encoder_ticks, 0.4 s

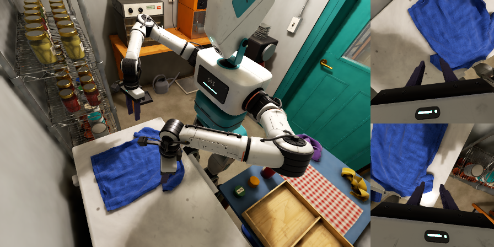R joints 121 40 -119 106 -72 72 -135, 466 -175 1010, 9 5 -99, 23 -97 -3, 50. L joints 117 40 -115 100 107 -75 27, 488 186 1011, 9 -6 -99, -46 -89 1, 50. Torso joints 382. Base. Camera 634 464 1646, -42 -53 -73, -83 54 9
3428,2498,696,3249,1231,2865,515,50,3377,2508,745,3186,3264,1194,2355,50,382,0,0,2048

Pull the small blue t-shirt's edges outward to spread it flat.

3374,2465,682,3207,1219,2854,517,42,3327,2493,735,3164,3243,1199,2291,42,382,0,0,2048
